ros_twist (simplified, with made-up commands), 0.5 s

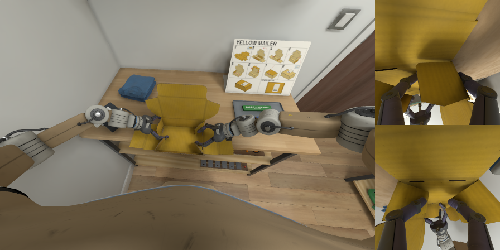R 378 -25 41, 8 74 -66, -99 11 0, 44, tips 0 -31 146, 0 29 146. L 421 153 27, 29 -65 -70, 96 21 21, 77, tips 0 47 146, 0 -47 146. Base. Head 5 57. Camera 87 7 601, 53 5 -84, 8 -100 0

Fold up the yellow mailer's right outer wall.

right_twist: {linear: {x: -0.169, y: -0.125, z: 0.029}, angular: {x: 0.54, y: -0.25, z: -0.54}}
right_gripper: {position: 0.069}
right_thumb: {thumb_x: 0.000, thumb_y: -0.012, thumb_z: 0.000}
right_index: {index_x: 0.000, index_y: 0.012, index_z: 0.000}
left_twist: {linear: {x: -0.001, y: -0.001, z: 0.001}, angular: {x: 0.00, y: 0.00, z: 0.00}}
left_gripper: {position: 0.086}
left_thumb: {thumb_x: 0.000, thumb_y: 0.000, thumb_z: 0.000}
left_index: {index_x: 0.000, index_y: 0.000, index_z: 0.000}
cmd_vel: {linear: {x: 0.000, y: 0.000}, angular: {z: 0.000}}
head: {pan: 0.00, tilt: 0.00}
